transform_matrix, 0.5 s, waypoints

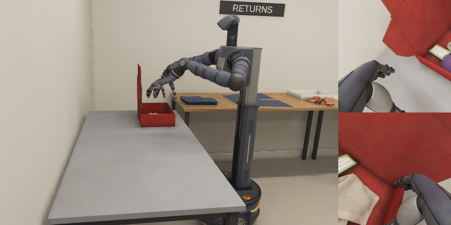R 541 -132 148, 0 -1 -100, 100 -5 0, 96, tips 16 -11 123, 21 105 124, 4 106 125, -13 106 122, -28 104 102. L 555 274 233, 0 0 -100, -94 34 0, 96, tips 15 12 123, 21 -104 125, 4 -106 126, -13 -107 122, -28 -102 103. Base. Camera 891 1976 586, -20 -95 -25, -98 20 3
right matrix: 0.053 0.999 -0.001 0.541 0.999 -0.053 -0.010 -0.132 -0.010 0.000 -1.000 0.148; gripper: 0.096; thumb: 0.016 -0.011 0.123; index: 0.021 0.105 0.124; middle: 0.004 0.106 0.125; ring: -0.013 0.106 0.122; little: -0.028 0.104 0.102
left matrix: -0.340 -0.940 0.001 0.555 -0.940 0.340 0.001 0.274 -0.002 -0.001 -1.000 0.233; gripper: 0.096; thumb: 0.015 0.012 0.123; index: 0.021 -0.104 0.125; middle: 0.004 -0.106 0.126; ring: -0.013 -0.107 0.122; little: -0.028 -0.102 0.103
base: 0.000 0.000 0.000

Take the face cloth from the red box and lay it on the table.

right matrix: 0.166 0.986 -0.014 0.534 0.981 -0.167 -0.101 -0.121 -0.102 0.003 -0.995 0.113; gripper: 0.055; thumb: 0.015 0.012 0.124; index: 0.021 0.080 0.125; middle: 0.004 0.081 0.125; ring: -0.013 0.082 0.122; little: -0.028 0.085 0.109
left matrix: -0.343 -0.939 0.002 0.555 -0.939 0.343 0.003 0.275 -0.003 -0.001 -1.000 0.232; thumb: 0.015 0.013 0.123; index: 0.021 -0.106 0.125; middle: 0.004 -0.107 0.126; ring: -0.012 -0.106 0.122; little: -0.028 -0.104 0.103
base: 0.000 0.000 -0.001
